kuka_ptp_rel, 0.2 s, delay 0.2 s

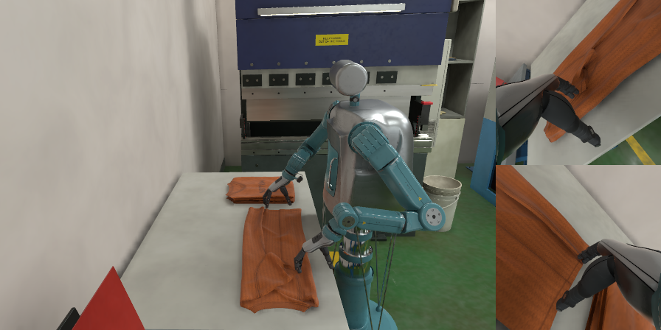R joints 29 39 -67 130 7 -91 73, 341 -133 48, -9 0 -100, 100 -2 -9, 94, tips 15 -7 125, 21 101 126, 4 101 125. L joints -37 15 27 138 33 -70 -8, 240 357 50, -9 0 -100, -100 2 9, 94, tips 15 8 124, 21 -101 125, 4 -101 125. Torso joints 354. Base. Camera 423 1410 811, 3 -94 -34, -100 -3 -3

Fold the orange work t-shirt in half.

R: PTP_REL {A1 0.36, A2 0.35, A3 0.80, A4 2.10, A5 0.41, A6 -1.40, A7 -0.07}
R: GRIP(93.4)
L: PTP_REL {A1 -0.55, A2 0.43, A3 1.63, A4 2.02, A5 1.70, A6 -1.03, A7 0.82}
L: GRIP(94.1)
